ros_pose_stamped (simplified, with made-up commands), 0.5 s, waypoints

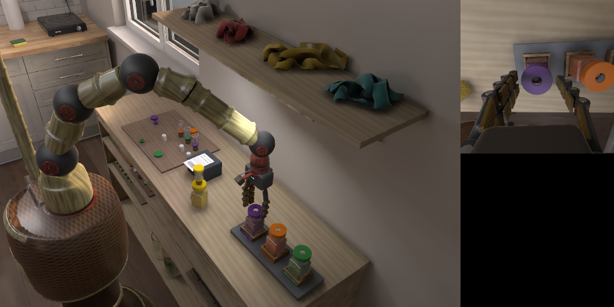R 547 -413 156, 1 1 -100, -1 -100 -1, 70. Base. Camera -130 -1107 1112, 50 63 -60, 79 -61 2
pose: {position: {x: 0.5467, y: -0.4125, z: 0.1556}, orientation: {x: -1.000, y: 0.004, z: -0.003, w: 0.003}}
gripper: {position: 0.0697}
base: {forward: 0.0000, left: 0.0000, turn_left: 0.000}

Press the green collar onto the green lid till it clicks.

pose: {position: {x: 0.5668, y: -0.2146, z: 0.1617}, orientation: {x: -1.000, y: 0.004, z: -0.002, w: 0.003}}
gripper: {position: 0.0417}
base: {forward: 0.0001, left: 0.0000, turn_left: 0.000}
